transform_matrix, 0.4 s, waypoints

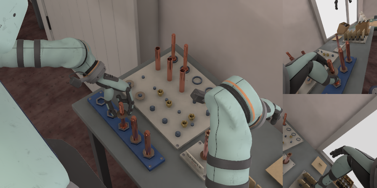R 449 -130 269, 0 0 -100, 100 0 0, 81, tips 13 -10 103, 18 89 104, 3 90 105. L 348 201 67, -22 -45 -86, -86 50 -5, 15, tips 13 -19 105, 13 -56 106, 5 -37 57. Base. Camera 2 -404 998, 35 52 -78, 80 -61 -4
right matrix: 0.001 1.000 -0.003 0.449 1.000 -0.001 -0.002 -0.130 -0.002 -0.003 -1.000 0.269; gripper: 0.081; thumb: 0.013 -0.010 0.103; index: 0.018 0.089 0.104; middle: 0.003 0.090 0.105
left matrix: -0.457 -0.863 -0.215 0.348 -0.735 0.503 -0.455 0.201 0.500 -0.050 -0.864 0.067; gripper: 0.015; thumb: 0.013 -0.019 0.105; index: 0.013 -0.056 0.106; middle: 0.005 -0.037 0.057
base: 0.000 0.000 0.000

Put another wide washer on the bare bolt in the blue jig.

right matrix: 0.001 1.000 -0.002 0.449 1.000 -0.001 -0.002 -0.130 -0.002 -0.002 -1.000 0.269
left matrix: -0.457 -0.863 -0.213 0.348 -0.737 0.502 -0.452 0.202 0.498 -0.049 -0.866 0.022; gripper: 0.000; thumb: 0.014 -0.025 0.104; index: 0.013 -0.051 0.104; middle: 0.005 -0.037 0.058
